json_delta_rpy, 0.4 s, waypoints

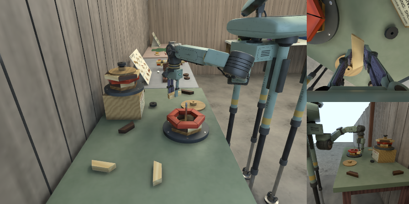R 586 -85 118, 1 -1 -100, 44 -90 1, 29. Base. Camera 965 868 531, -23 -88 -42, -96 27 -4

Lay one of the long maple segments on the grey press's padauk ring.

{"arm": {"position": {"x": -34.6, "y": 137.1, "z": 14.4}, "rotation": {"roll": 0.4, "pitch": 0.5, "yaw": 25.2}, "grip": 0.18}, "base": {"forward": 0.1, "left": 0.0, "turn_left": 0.0}}
